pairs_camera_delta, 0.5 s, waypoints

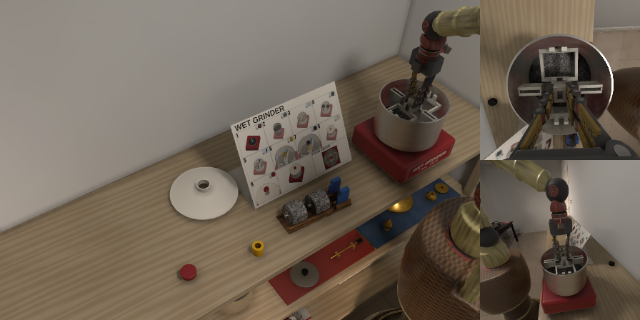R 584 -207 1716, 1 69 73, 55 60 -58, 26. Base. Camera 1360, -1 -69 -73

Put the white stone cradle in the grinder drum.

position x=+0 y=+34 z=+37 rotation rx=+0.1 ry=+0.0 rz=+0.1 grip=-26 | base forward=+0 left=+0 turn_left=+0.0
